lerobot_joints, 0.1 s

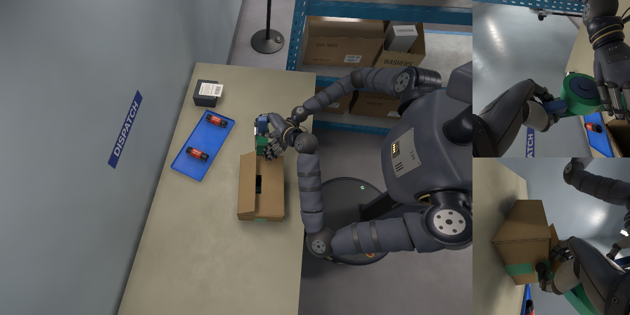R joints 14 46 -40 102 133 -19 -142, 537 -118 103, 81 35 -46, -13 89 44, 55, tips 15 12 125, 21 82 125, 4 81 125, -13 82 122, -27 84 109. L joints 58 10 -62 105 25 -62 -19, 563 -128 278, 76 -6 -64, -6 99 -16, 16, tips 15 -30 124, 21 -61 125, 5 -62 125, -13 -56 121, -28 -58 109. Torso joints 694. Base. Camera 554 393 1164, 10 -41 -91, -99 -9 -7
{"right_j1.pos": 14.4, "right_j2.pos": 45.8, "right_j3.pos": -39.6, "right_j4.pos": 102.1, "right_j5.pos": 133.1, "right_j6.pos": -18.9, "right_j7.pos": -141.5, "right_grip.pos": 57, "right_thumb_x.pos": 14.6, "right_thumb_y.pos": 11.6, "right_thumb_z.pos": 124.5, "right_index_x.pos": 21.0, "right_index_y.pos": 81.6, "right_index_z.pos": 125.1, "right_middle_x.pos": 4.2, "right_middle_y.pos": 81.0, "right_middle_z.pos": 125.4, "right_ring_x.pos": -12.6, "right_ring_y.pos": 81.9, "right_ring_z.pos": 121.8, "right_little_x.pos": -27.1, "right_little_y.pos": 83.6, "right_little_z.pos": 109.5, "left_j1.pos": 58.2, "left_j2.pos": 9.8, "left_j3.pos": -61.8, "left_j4.pos": 104.9, "left_j5.pos": 25.2, "left_j6.pos": -61.6, "left_j7.pos": -19.1, "left_grip.pos": 17, "left_thumb_x.pos": 14.5, "left_thumb_y.pos": -30.2, "left_thumb_z.pos": 124.0, "left_index_x.pos": 20.7, "left_index_y.pos": -60.7, "left_index_z.pos": 124.7, "left_middle_x.pos": 4.9, "left_middle_y.pos": -61.6, "left_middle_z.pos": 124.8, "left_ring_x.pos": -12.6, "left_ring_y.pos": -56.4, "left_ring_z.pos": 121.2, "left_little_x.pos": -28.0, "left_little_y.pos": -58.4, "left_little_z.pos": 108.9, "t1.pos": 693.5, "forward.pos": 0.0, "left.pos": 0.0, "turn_left.pos": 0.0}

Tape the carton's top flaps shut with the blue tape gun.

{"right_j1.pos": 11.4, "right_j2.pos": 42.9, "right_j3.pos": -35.6, "right_j4.pos": 100.2, "right_j5.pos": 134.9, "right_j6.pos": -22.3, "right_j7.pos": -144.4, "right_grip.pos": 54, "right_thumb_x.pos": 14.8, "right_thumb_y.pos": 12.2, "right_thumb_z.pos": 124.5, "right_index_x.pos": 22.5, "right_index_y.pos": 78.1, "right_index_z.pos": 124.6, "right_middle_x.pos": 4.2, "right_middle_y.pos": 81.2, "right_middle_z.pos": 125.4, "right_ring_x.pos": -12.6, "right_ring_y.pos": 81.6, "right_ring_z.pos": 121.7, "right_little_x.pos": -27.2, "right_little_y.pos": 83.6, "right_little_z.pos": 109.5, "left_j1.pos": 57.4, "left_j2.pos": 10.6, "left_j3.pos": -61.9, "left_j4.pos": 105.0, "left_j5.pos": 24.9, "left_j6.pos": -60.5, "left_j7.pos": -19.3, "left_grip.pos": 1, "left_thumb_x.pos": 19.2, "left_thumb_y.pos": -64.3, "left_thumb_z.pos": 109.0, "left_index_x.pos": 19.9, "left_index_y.pos": -40.6, "left_index_z.pos": 115.6, "left_middle_x.pos": 4.4, "left_middle_y.pos": -50.8, "left_middle_z.pos": 120.8, "left_ring_x.pos": -11.9, "left_ring_y.pos": -53.8, "left_ring_z.pos": 120.1, "left_little_x.pos": -30.1, "left_little_y.pos": -57.4, "left_little_z.pos": 108.9, "t1.pos": 693.6, "forward.pos": 0.0, "left.pos": 0.0, "turn_left.pos": 0.0}
